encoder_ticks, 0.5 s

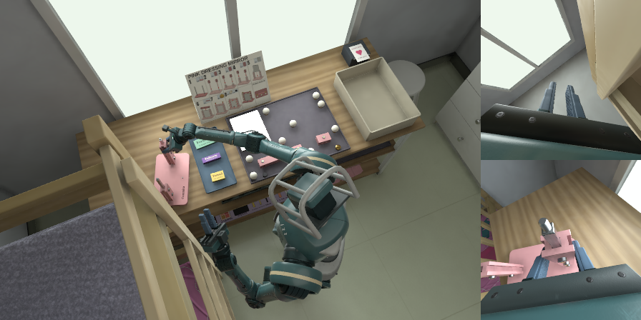R joints 62 23 -34 44 49 -53 -12, 758 -291 194, 69 17 -70, 25 -97 1, 43. L joints 21 10 -9 138 66 -24 114, 395 90 567, 44 -57 69, 24 82 53, 20. Torso joints 423. Base. Camera 126 387 1800, 15 -39 -91, -97 -23 -6
2759,2305,1656,2545,2603,1449,1913,43,2288,2160,1943,3623,2795,1775,3346,20,423,0,0,2048

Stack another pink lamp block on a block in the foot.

2753,2309,1656,2553,2603,1449,1915,62,2288,2160,1943,3623,2795,1775,3346,20,423,0,0,2048
